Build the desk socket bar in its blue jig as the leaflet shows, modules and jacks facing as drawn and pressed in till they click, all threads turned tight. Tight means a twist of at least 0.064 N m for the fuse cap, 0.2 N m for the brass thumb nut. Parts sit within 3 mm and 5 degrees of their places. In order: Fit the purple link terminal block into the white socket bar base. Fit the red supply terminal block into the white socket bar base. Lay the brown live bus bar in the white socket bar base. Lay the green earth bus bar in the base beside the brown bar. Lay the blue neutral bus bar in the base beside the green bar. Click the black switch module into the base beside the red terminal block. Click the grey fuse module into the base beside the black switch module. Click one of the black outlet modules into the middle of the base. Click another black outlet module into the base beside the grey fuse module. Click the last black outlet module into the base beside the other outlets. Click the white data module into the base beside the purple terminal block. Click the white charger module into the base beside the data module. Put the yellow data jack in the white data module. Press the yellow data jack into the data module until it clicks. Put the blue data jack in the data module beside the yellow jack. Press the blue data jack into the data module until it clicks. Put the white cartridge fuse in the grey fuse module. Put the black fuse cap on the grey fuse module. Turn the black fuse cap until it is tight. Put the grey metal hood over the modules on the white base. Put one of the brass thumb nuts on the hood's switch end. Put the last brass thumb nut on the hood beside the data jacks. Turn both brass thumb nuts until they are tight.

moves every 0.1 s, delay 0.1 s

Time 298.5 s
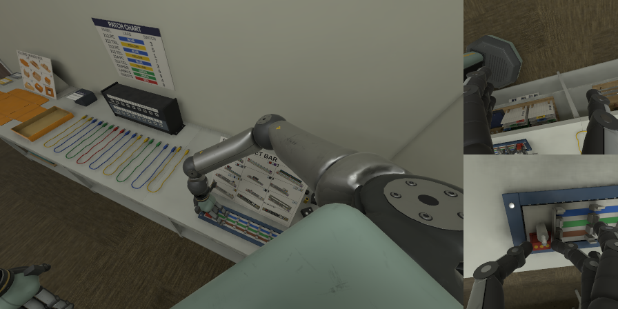C549 R470698332506600494591492460025t500479644i523578645m500522645r477577645e525583341 L370655259500600500429500571126t500576645i523426647m500426647r477426647e357548196 E470550

R501488500
R502476500
R507465503t500498501i500510495m500501501r500510495
R513460506t500497501i500514492r500514492
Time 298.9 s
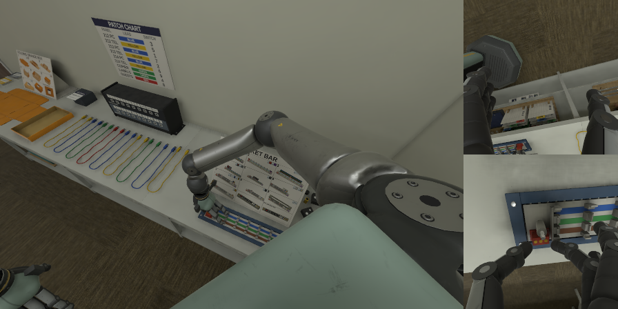C549 R470691332506600494591492460025t500479643i523578645m500522645r477577645e529578344 L370655259500600500429500571126t500576645i523426647m500426647r477426647e357548195 E470550

R524457514499501500500t500496501i500518490r500518490
R535457520t500497501i500516489r500516489
R541457524i500512492r500512491
R543458524i500506495e543468506
